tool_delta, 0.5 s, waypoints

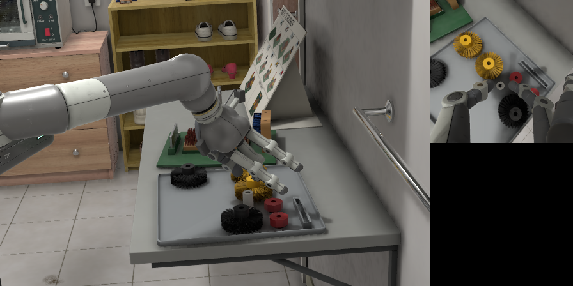R 33 594 1414, 38 86 33, 73 -6 -68, 29, tips 0 -27 175, 30 125 157, 0 25 178, -30 125 157. Camera 690, -2 35 94, 100 5 0

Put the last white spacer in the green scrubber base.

R475499541500500498501t500500500i500500500m500500500r500499501
